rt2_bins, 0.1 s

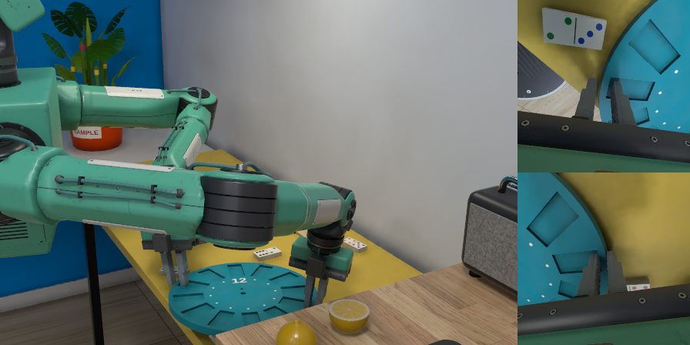R 605 -213 790, -13 3 -99, 82 -57 -12, 10. L 363 -48 787, 11 -12 -99, 82 -55 16, 19. Base. Camera 227 -1295 1461, 23 92 -33, 97 -24 0

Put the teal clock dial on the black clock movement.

0 128 128 128 128 128 128 255 128 128 128 128 128 128 255 128 128 128
